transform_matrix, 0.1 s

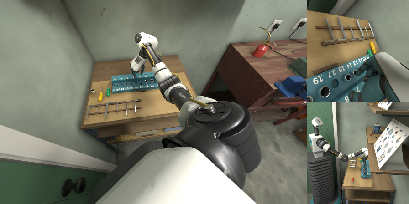R 550 -379 127, 20 -7 -98, 1 100 -7, 21, tips 15 22 124, 15 72 125, 6 43 73, -10 40 66, -21 39 59. Base. Head -43 55. Camera 45 -54 658, 42 -38 -83, -68 -74 0
matrix: -0.980 0.010 0.197 0.550 -0.004 0.997 -0.074 -0.379 -0.197 -0.073 -0.978 0.127; gripper: 0.021; thumb: 0.015 0.022 0.124; index: 0.015 0.072 0.125; middle: 0.006 0.043 0.073; ring: -0.010 0.040 0.066; little: -0.021 0.039 0.059
base: 0.000 0.000 0.000
head: -0.745 0.966

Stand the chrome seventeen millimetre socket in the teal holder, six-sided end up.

matrix: -0.980 0.010 0.197 0.549 -0.005 0.997 -0.074 -0.378 -0.197 -0.074 -0.978 0.127; gripper: 0.020; thumb: 0.015 0.021 0.124; index: 0.015 0.071 0.125; middle: 0.006 0.043 0.074
base: 0.001 -0.003 0.011
head: -0.744 0.964
